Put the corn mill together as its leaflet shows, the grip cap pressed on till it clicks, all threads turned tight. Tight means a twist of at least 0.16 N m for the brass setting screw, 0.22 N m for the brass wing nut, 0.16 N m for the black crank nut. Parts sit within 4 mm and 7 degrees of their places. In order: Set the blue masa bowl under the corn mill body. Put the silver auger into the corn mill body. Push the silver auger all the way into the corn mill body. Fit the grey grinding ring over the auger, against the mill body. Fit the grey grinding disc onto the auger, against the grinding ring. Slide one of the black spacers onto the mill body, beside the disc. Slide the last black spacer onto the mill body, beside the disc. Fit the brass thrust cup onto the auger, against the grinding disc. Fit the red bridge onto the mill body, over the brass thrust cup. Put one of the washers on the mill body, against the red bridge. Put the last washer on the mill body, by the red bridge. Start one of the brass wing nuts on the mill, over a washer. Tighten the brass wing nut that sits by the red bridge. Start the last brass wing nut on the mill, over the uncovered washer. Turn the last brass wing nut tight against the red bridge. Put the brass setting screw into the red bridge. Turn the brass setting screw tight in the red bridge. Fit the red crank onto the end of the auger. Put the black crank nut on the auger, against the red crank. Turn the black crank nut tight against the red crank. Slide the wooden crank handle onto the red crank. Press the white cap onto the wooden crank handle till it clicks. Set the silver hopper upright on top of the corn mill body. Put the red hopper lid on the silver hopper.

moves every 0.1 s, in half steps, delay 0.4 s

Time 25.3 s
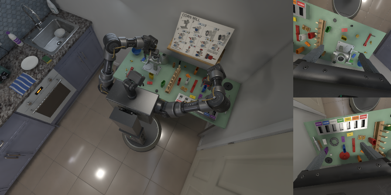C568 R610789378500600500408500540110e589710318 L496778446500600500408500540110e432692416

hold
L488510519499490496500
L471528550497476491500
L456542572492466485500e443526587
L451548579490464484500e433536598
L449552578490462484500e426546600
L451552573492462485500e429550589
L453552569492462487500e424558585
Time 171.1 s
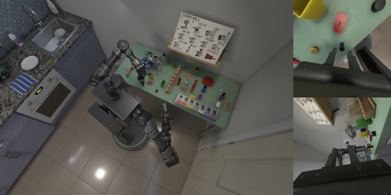C568 R522840366494475597486596524034e528821244 L470861433500600500501500400035e434765473

hold
hold
hold
hold
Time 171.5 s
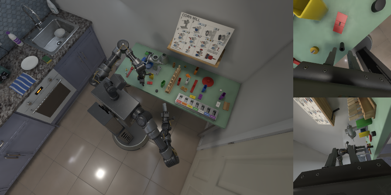C568 R522840366494475597486596524034e528821244 L470861433500600500501500400035e434765473

hold
hold
hold
hold
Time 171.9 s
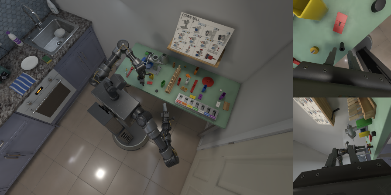C568 R522840366494475597486596524034e528821244 L470861433500600500501500400035e434765473

hold
hold
hold
L501516503
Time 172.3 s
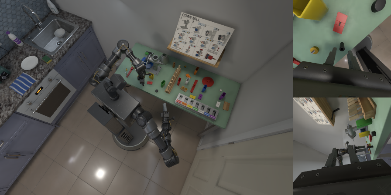C568 R522840366494475597486596524034e528821244 L470861433500600500501500400035e434765473

L505532504
L504542501
L502542501
L500530500
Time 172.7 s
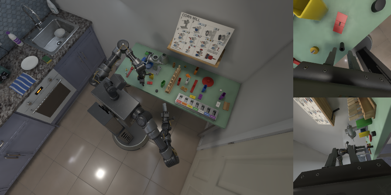C568 R522840366494475597486596524034e528821244 L470861433500600500501500400035e434765473

L498514499
L500502500501500498500
hold
hold
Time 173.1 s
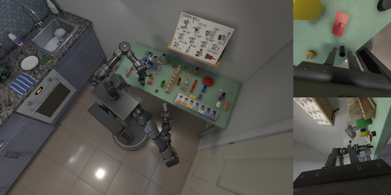C568 R522840366494475597486596524034e528821244 L471869433499600500501500400035e435771474

L500500500500500500465
hold
hold
hold
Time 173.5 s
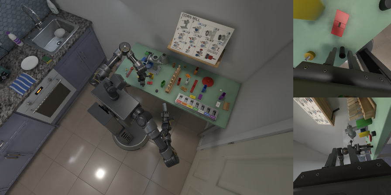C568 R522840366494475597486596524034e528821244 L471870433500600500501500400035e435773474

hold
hold
L500496500
L500480500
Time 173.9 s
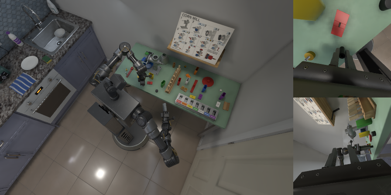C568 R522840366494475597486596524034e528821244 L471870433500600500501500400017e435773474

L500466500
L499470502
hold
hold
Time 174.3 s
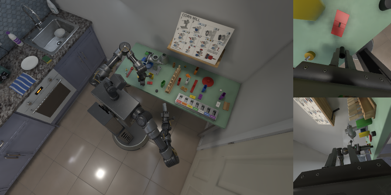C568 R522840366494475597486596524034e528821244 L471870433500600500501500400017e435772474

L500500500
hold
hold
hold
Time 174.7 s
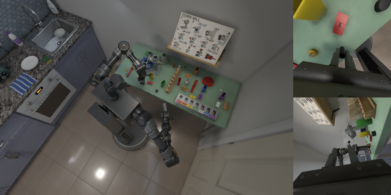C568 R522840366494475597486596524034e528821244 L471865433500600500501500400017e434769474

hold
hold
hold
hold
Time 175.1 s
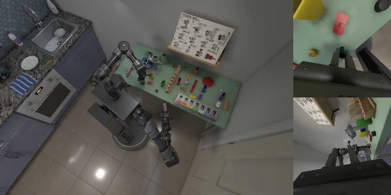C568 R522840366494475597486596524034e528821244 L471865433500600500501500400017e434769474

hold
hold
hold
hold
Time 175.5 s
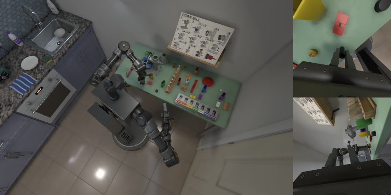C568 R522840366494475597486596524034e528821244 L471865433500600500501500400017e434769474

hold
hold
hold
hold
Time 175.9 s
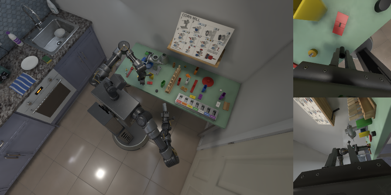C568 R522840366494475597486596524034e528821244 L471865433500600500501500400017e434769474

hold
hold
hold
hold
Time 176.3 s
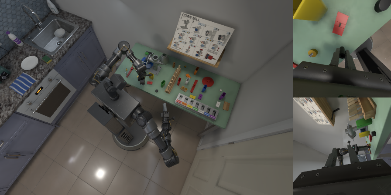C568 R522840366494475597486596524034e528821244 L471865433500600500501500400017e434769474

hold
hold
hold
hold
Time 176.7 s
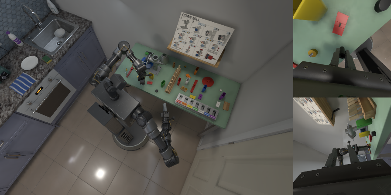C568 R522840366494475597486596524034e528821244 L471865433500600500501500400017e434769474

hold
hold
hold
hold
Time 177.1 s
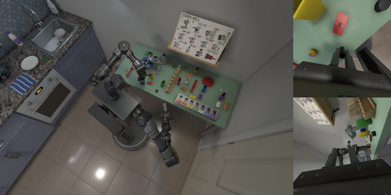C568 R522840366494475597486596524034e528821244 L471865433500600500501500400017e434769474

hold
hold
hold
hold
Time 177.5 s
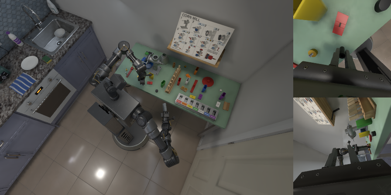C568 R522840366494475597486596524034e528821244 L471865433500600500501500400017e434769474

hold
hold
hold
hold
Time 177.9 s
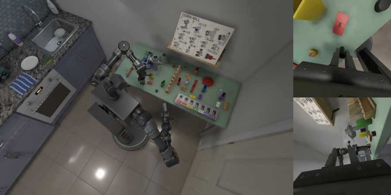C568 R522840366494475597486596524034e528821244 L471865433500600500501500400017e434769474

hold
hold
L498478508494502487500
L494458517487504477500
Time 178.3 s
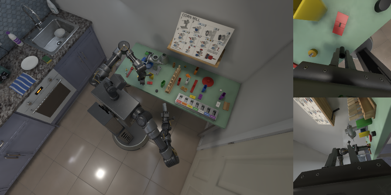C568 R522840366494475597486596524034e528821244 L471865433500600500501500400017e434769474

L488452532483506467500
L483462541483506467500
L481470544482506465500e360516556
L481472544482506465500
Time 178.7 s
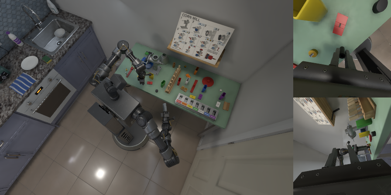C568 R523840366494475597486596524034e528821244 L471862434505600497500497400017e433768475

L481474546484504465500
L480474548484504465500
L480478548484506465500
L482478549484506463500
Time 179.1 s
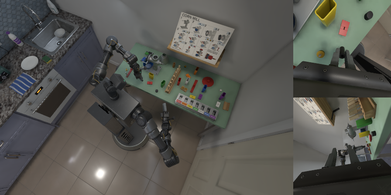C568 R522840366494475597486596524034e528821244 L468855442527595485493486401017e408768488

L482478549484504463500
L482478549484504463500
L483478551486504464500
L483478553486504464500
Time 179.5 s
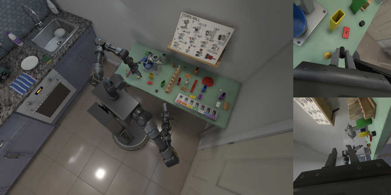C568 R522840366494475597486596524034e528821244 L464850452549583473485477404017e378776493

L483476553486504464500
L483478551486504464500
L483478553486502464500
L484478556484502463500
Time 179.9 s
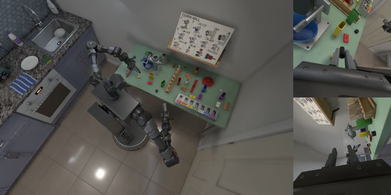C568 R522840366494475597486596524034e528821244 L460845462566565463476472407017e355784491

L486476556485502462500
L488476555487502462500
L490476556486500464500
L495476555486500464500
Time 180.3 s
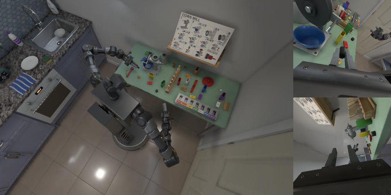C568 R522840366494475597486596524034e528821244 L457841473579543456467470410017e343790486

L512478540490500467500
L529482522490500472500e534538507
L527488509493500483500
hold
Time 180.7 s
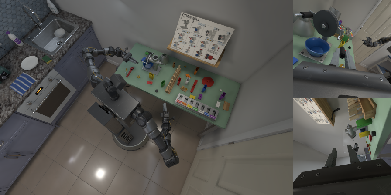C568 R522840366494475597486596524034e528821244 L455836484586517452458471414017e340796484

hold
hold
hold
hold
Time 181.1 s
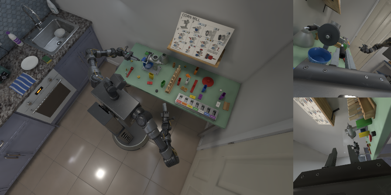C568 R522840366494475597486596524034e528821244 L459833489588500452453474416017e345803485

hold
hold
hold
hold
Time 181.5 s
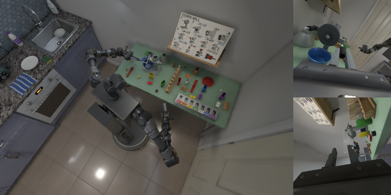C568 R522840366494475597486596524034e528821244 L458833489588500452454474415017e345803485

hold
hold
hold
hold
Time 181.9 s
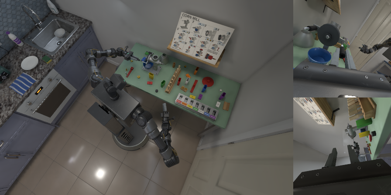C568 R522840366494475597486596524034e528821244 L459833489588500452454474415017e345803485

hold
hold
hold
hold
